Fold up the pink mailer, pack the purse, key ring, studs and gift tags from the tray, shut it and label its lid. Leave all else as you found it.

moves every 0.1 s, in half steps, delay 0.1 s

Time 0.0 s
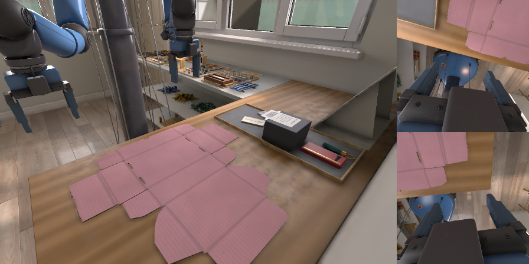C532 R406564358500600500428500431094e392523435 L487556428500600500428500431094e472521503

hold
B501496499
B505487497
B509474495
B513461492
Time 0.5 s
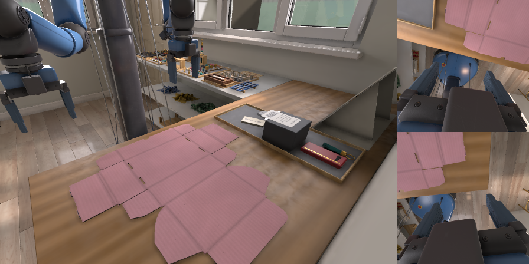C532 R403563354500600499427499431094e389523430 L485556424500600499427499431094e469521498

R495508490 B516451490
B518445488
B519442488
B518444488
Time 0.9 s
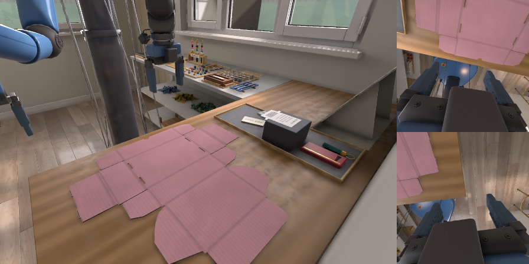C532 R385564331500600500425500434094e374523409 L469557397500600500425500434094e457521474

B517448489
B515455491
B512465493
B508476495
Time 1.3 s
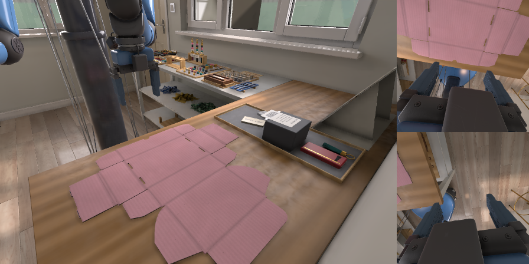C532 R369564313500600500423500436094e361523391 L455557377500600500423500436094e445521453

B504489497
hold
hold
hold
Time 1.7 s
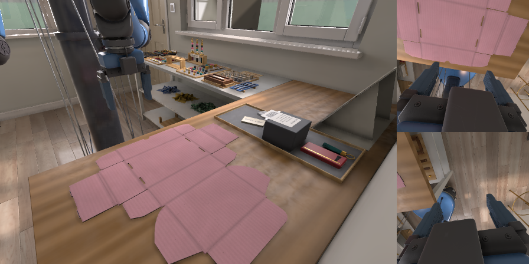C532 R367564311500600500423500436094e359523388 L453557374500600500423500436094e444521450

hold
hold
L517538489498500498486 B500500500
L539576488494500496473
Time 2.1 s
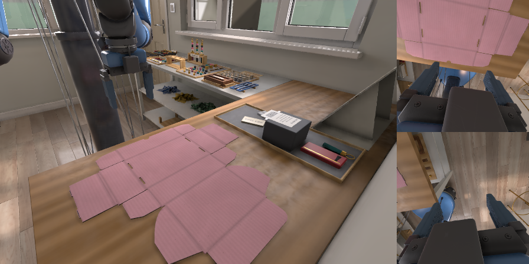C532 R367564311500600500423500436094e359523389 L455560374501600499423500436094e444521451

L549588493492498494500
L551588493492498494460
L549588489492498494500
L547588487492500494463
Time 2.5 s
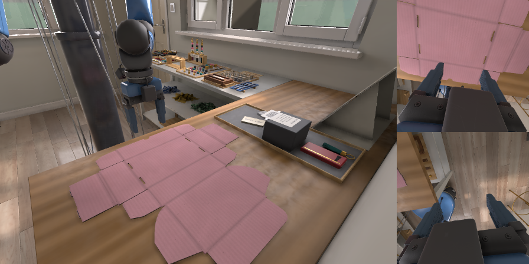C532 R368564311500600500423500436094e359523389 L466579372505600494424500435062e446521453

L545588487492500494500
L545582489492498494500
L528550494
L510516499498500498500
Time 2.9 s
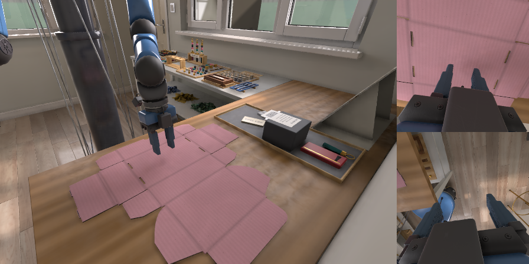C532 R367564311500600500423500436094e359523389 L474595369509599490424500435040e449520450

hold
hold
hold
hold
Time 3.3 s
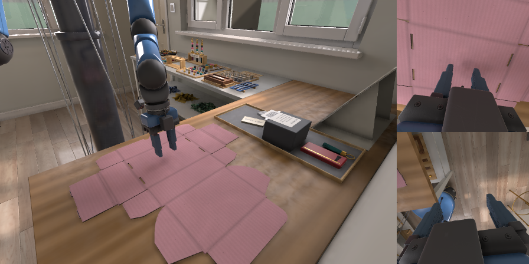C532 R367564311500600500423500436094e359523389 L474595369509599490424500435040e449520451

R541520520505488484495 L500520500
R582540541512474467491 L500540502
R593544554514472463500 L500536502
R593538560514476463493 L498522502
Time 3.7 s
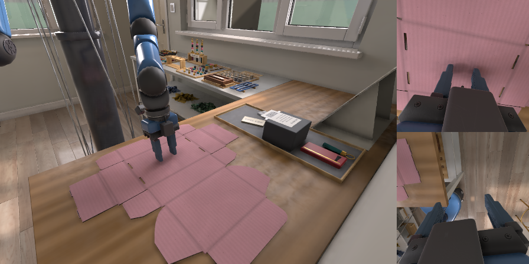C532 R379570317515599507432515428085e360524391 L474601369509599490424500435040e449519449

R588534567514480463500 L491514511
R586532571514482461495 L482514525
R584526575516486461500 L478516535
R579518581516488461496 L476516539
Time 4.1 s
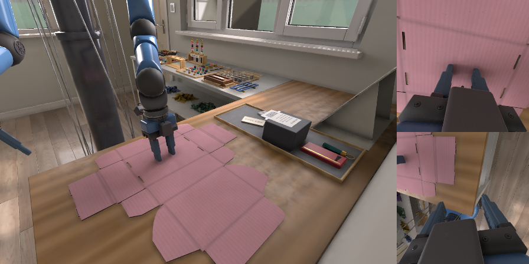C532 R400578334543587523454543423075e360526399 L472601372510599488424500435040e448521453

R575512587518490461500 L474516540
R571510590520494461495 L474516540
R568504594520498461500 L473516542
R564500596522500459494 L476516541
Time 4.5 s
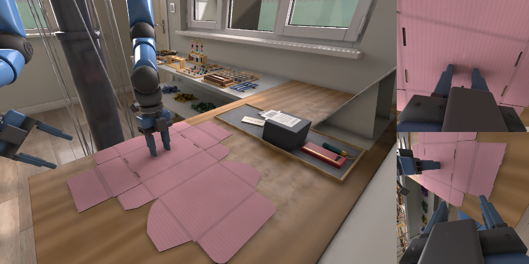C532 R416580354564568537473564428066e359527408 L467601378510599488424500435040e445524461

R558496598526504460500 L476516541
R552494597528510460493 L476516541
R546492599530516460500 L476516541
R538492600534520462492 L475516543
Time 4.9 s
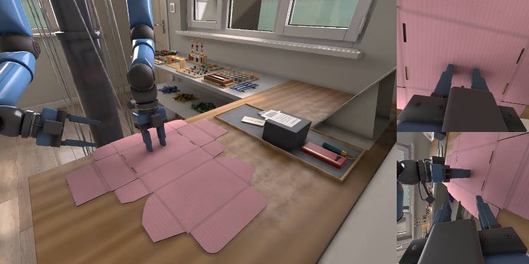C532 R428579375583537543491583445053e355528420 L463601384510599488424500435040e443526468

R526498596540526466500 L475516543
R513506587542534470492 L475516543
R497520576543538479500 L476516541
R484534565543540485493 L476514539
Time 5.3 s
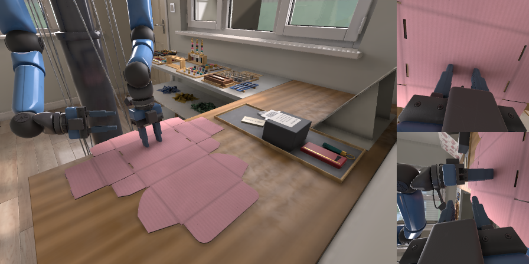C532 R431581394596506528502597474037e349526434 L458601390510599488424500435040e441527475

R475550557541542492500 L482514529
R467560550538540500500 L493510518
R476544529524524501500 L497498512
R490516507508508500500 L500484506502498500497
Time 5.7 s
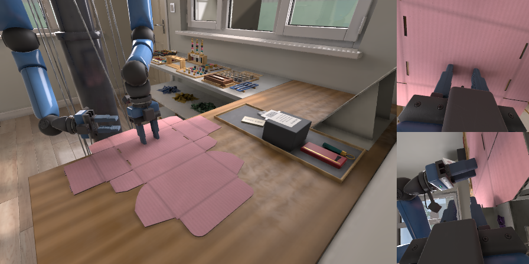C532 R425592405600499502501600500030e342524438 L456601394509599490424500435040e440528478

L519480489502478502500
L539490476502454506494
L550496469500444506500
R502500500 L550496469500444506497
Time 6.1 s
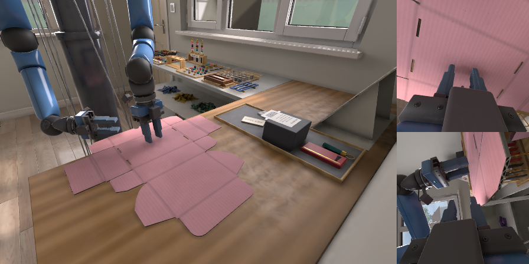C532 R425592405600499501501600500030e342524438 L462599391509599492441499419034e441527474

L550496471502442506500
L548498471502442504500
L548498471500444504500
L548498471500444506495
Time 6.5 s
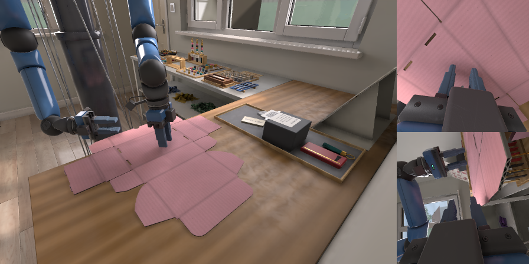C532 R425592405600499502501600500030e341524438 L474598383507600497487498401031e447524460

L548496471500444506500
L550496469502442504497
L550498469502442504500
L548498469500444506497
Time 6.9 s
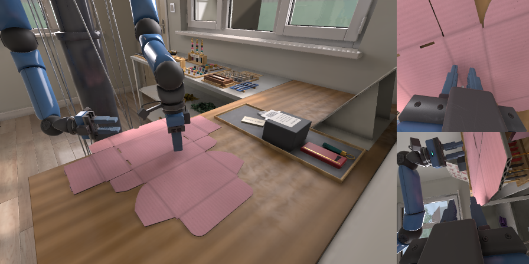C532 R425592405600499502501600500030e341524438 L485598376503600500531499405023e455518448

L548496471500444506500
L546496471500446504500
L529498482500466502500
L508498494500488500500
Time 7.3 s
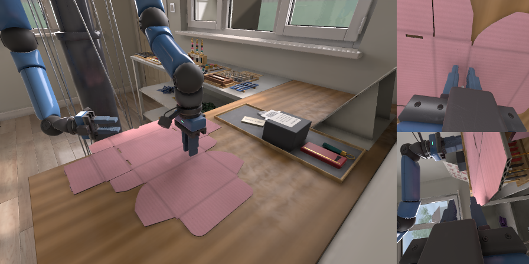C532 R425592405600499502501600500030e341524438 L494597371500600500563501422020e462511438

hold
hold
L500500500
hold
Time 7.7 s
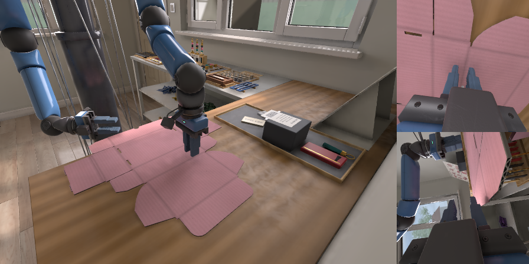C532 R425592405600499502501600500030e341524438 L494597371500600500563500423020e462511438

R492510508 L500504500
R473530522500502502500 L500510500
R473544518 L500512500
R501550490500502500500
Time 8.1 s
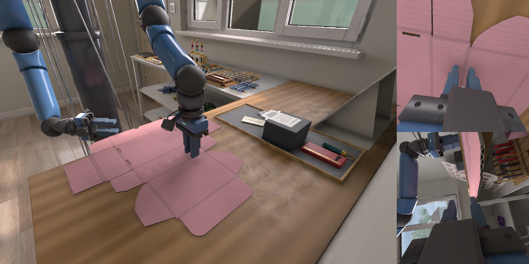C532 R421597408600500500500600500030e345525437 L494599370500600500563500423020e462510437

R526542471
R539522476
R547506487
R549500493
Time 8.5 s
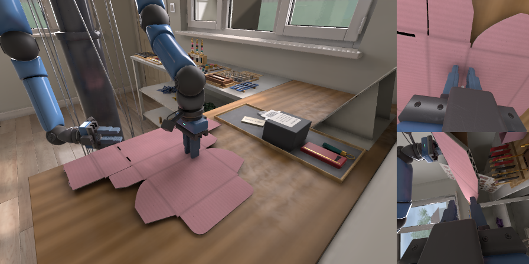C532 R427603405600500500500600500030e351528424 L494599370500600500563500423020e462510437

R540498494500500500470
R526498496
hold
hold
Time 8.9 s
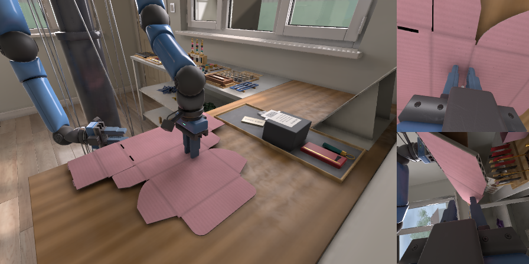C532 R431603405600500500500600501030e352528421 L494599371500600500563500423020e462510437

hold
R508496494
hold
hold
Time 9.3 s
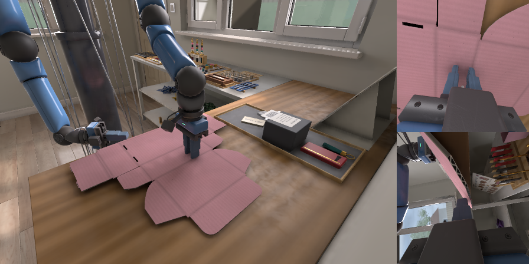C532 R432603404600500500500600500000e352528421 L494599371500600500563500423020e462510437

hold
hold
R486494505
R465492516
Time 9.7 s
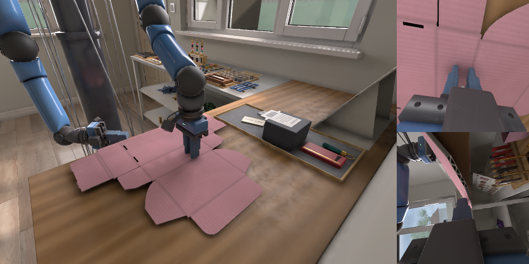C532 R431602405600500500500600500000e351528422 L494599371500600500563500423020e463510437

R452498525
R452500525500500500540
R465504520
R479506511
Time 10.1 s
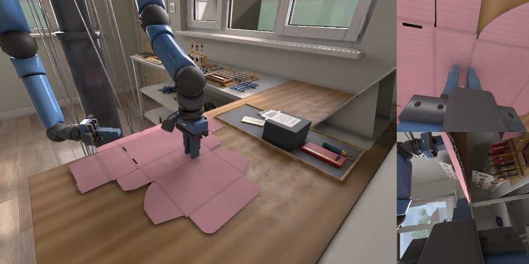C532 R421603410600500500500600500005e347527429 L494599371500600500563500423020e462510437

R492502504
hold
hold
R500500500
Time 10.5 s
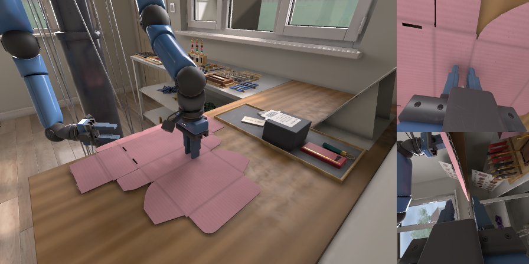C532 R420603410600500500500600500040e348527430 L494599371500600500563500423020e462510437

hold
hold
hold
R516500493500500500510
R533498486
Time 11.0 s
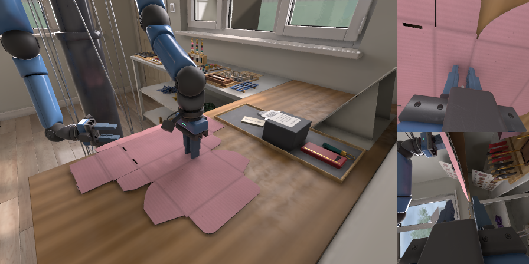C532 R420603410600500500500600500040e348527428 L494599371500600500563500423020e462510437

R539498484
R537498484
R537498484500498500500
R537498484
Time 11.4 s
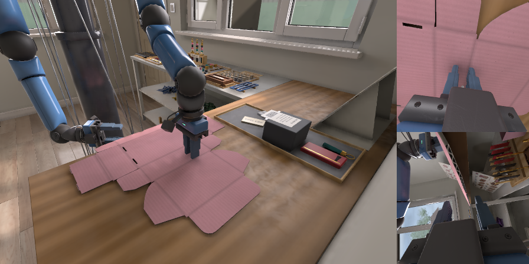C532 R429603407600500501500600500050e350528423 L494599371500600500563500423020e462510437

R537500484
R535498486
R523498491
hold
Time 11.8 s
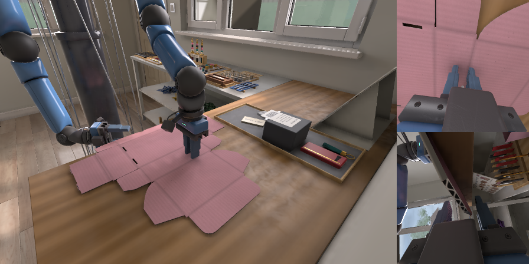C532 R437602403600500501500600500050e355528419 L494599371500600500563500423020e462510437

hold
R500500502500498500460
R500500500500498500460
R500500500500500500460
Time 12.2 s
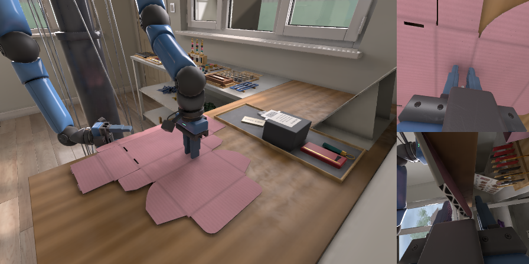C532 R437603403600500502500600500050e355528419 L494599371500600500563500423020e462510437

hold
R500500500500500500460
R500498500500500500470
hold
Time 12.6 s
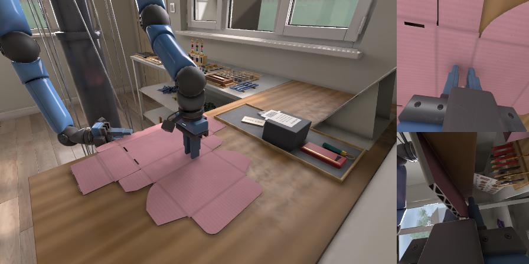C532 R437603403600500502500600500011e355528419 L494599371500600500563500423020e462510437

hold
hold
R500502500500500500500
hold
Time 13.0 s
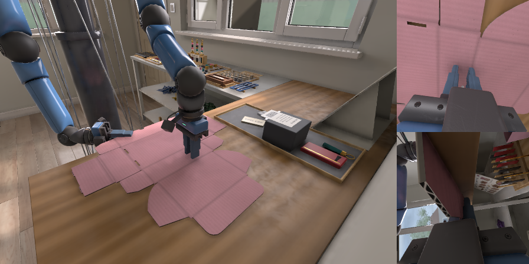C532 R437602403600500502500600500007e355528419 L494599371500600500563500423020e462510437

hold
R480502507500504500500 L500508500
R461502512500506500500 L500516500
R469502508502506502500 L500518500
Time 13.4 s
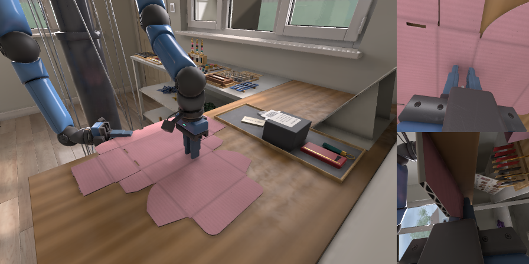C532 R434602404600499500501600499007e352528421 L494601371500600500563500423020e463509436

L500516500
L500512500
hold
hold
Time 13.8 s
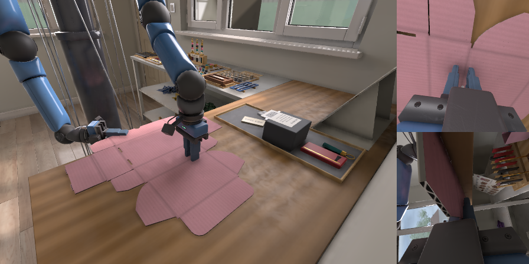C532 R432602405600499499501600500007e351528421 L494602371500600500563500423019e464508435

R498488500508500506500
R498472498515500511500
R498462498517500513500
R500458496519500515500
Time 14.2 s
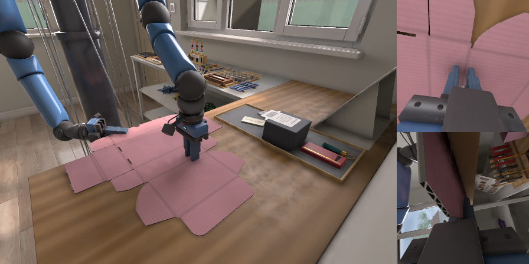C532 R432598405600505499495600506007e340526430 L494602371500600500563500423019e464508435

R502458494519500517500
R504458492519502515500
R505458490519502515500
R507456488519500515500 L498514502
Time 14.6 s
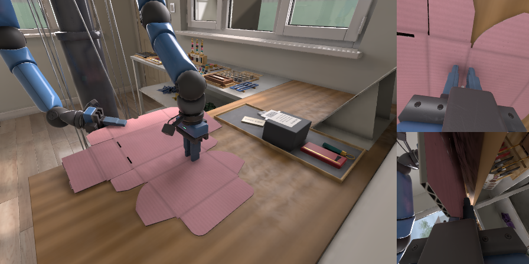C532 R433589404599517501483597520007e330522438 L494602370500600501563501422020e464508434

R509458487519500515500
R511460485519502515500
R513460483519502515500
R513460481517502515500
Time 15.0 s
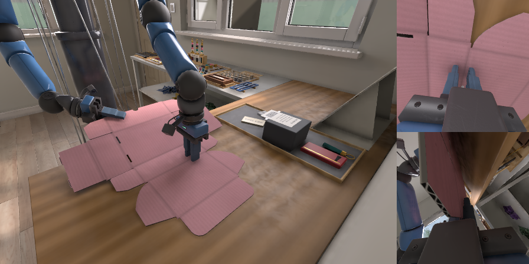C532 R435582402596527503473591532007e328520441 L494602370500600501563501423020e464507434

R520454475521500517500
R528446468527500522500
R537440458529500524500
R543440449529502524500
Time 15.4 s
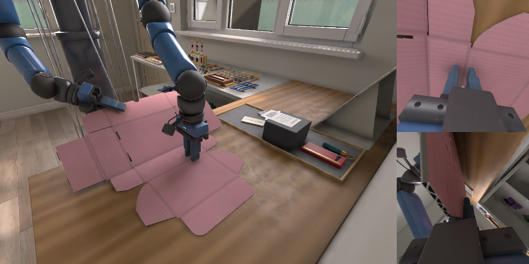C532 R439569396591541510459577549007e332522441 L494601370500600501563501423020e464507434

R552442439527502522500
R558450431525500522500
R562460428525500520500
R565472426521500517500
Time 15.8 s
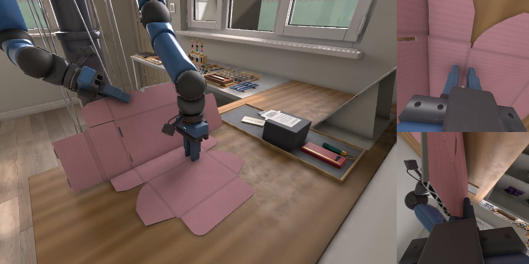C532 R450558383582553520448558563007e349527426 L494602370500600501563500423020e464507434

R560482432517500515500
R547492447515500513500
R532496464511502509500 L502500504500500502493
R515498483504502504500 L511468509
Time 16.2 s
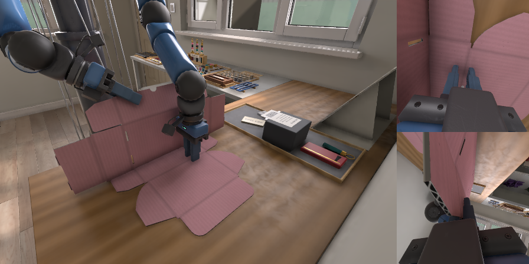C532 R461554370576559528442542570007e363527411 L494602370500600500563500423020e464508435

R506500494500500502500 L529438518500500500490
R504500496502500502500 L548434531
R508498494506500504500 L564442542500500500496
R513498487508500506500 L569448544
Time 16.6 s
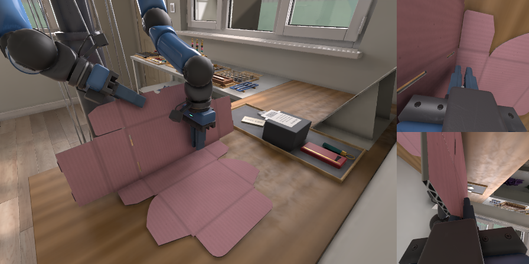C532 R463554367575560529441539571007e365527408 L502590375499600500563500423008e465513444

R517502481508500506500 L572452542
R522504475511500509500 L574452543
R522504473513500511500 L572452542
R520502475511500511500 L570450542
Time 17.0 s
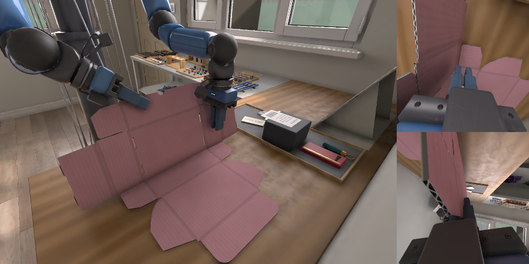C532 R467554363571562533439530573007e372525401 L518579385499600500563501423008e470514448

R520506475513502513500 L568450540500500500492
R532512462523502519500 L564454538
R543520447530500526500 L558460536
R537540454532500530500 L541478520
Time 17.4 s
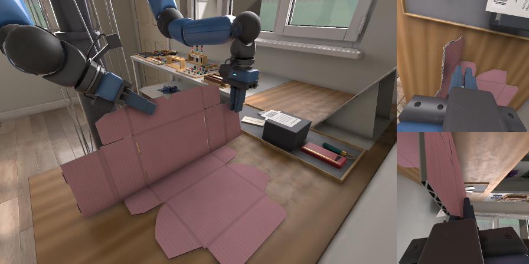C532 R472554357565564540437516576007e380521392 L531569393499600500563500423008e475512450

R524560469532502530500 L520498503502500500500
R513574485530502528500
R502578496527500524500
R505508490502500502500 L504506492
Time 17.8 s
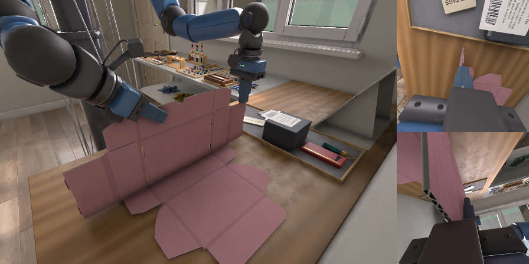C532 R479555348550567555437485576008e398503372 L536566397500600500563500423000e478511450

R504500494494500492500
hold
hold
L496502502
